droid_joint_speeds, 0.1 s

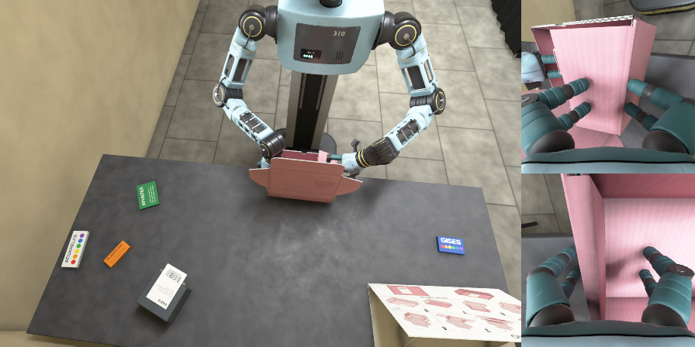R joints 22 25 -42 103 34 -101 -46, 413 -136 765, 0 0 -100, 1 100 0, 88, tips 18 -50 131, 19 54 130, -19 56 131, -19 -50 131. L joints 21 38 -37 108 72 -76 -51, 415 80 835, -1 -60 -80, 1 80 -60, 44, tips 19 30 114, 19 -30 114, -19 -31 115, -19 30 114. Torso joints 691. Base. Camera 961 -89 1807, -47 -8 -88, -12 99 -3

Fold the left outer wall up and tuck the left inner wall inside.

[0.00, 0.00, 0.00, 0.00, 0.00, 0.00, 0.00, 0.34, 0.000, 0.000, 0.000, 0.000, 0.000, 0.000, 0.000, -0.014, 0.000, 0.000, 0.000, 0.000, 0.15, -0.09, -0.21, -0.03, -0.31, -0.19, 0.21, 0.61, 0.000, 0.000, 0.000, 0.000, 0.000, 0.000, 0.000, 0.000, 0.000, 0.000, 0.000, 0.000, 0.000, 0.000, 0.000, 0.00]
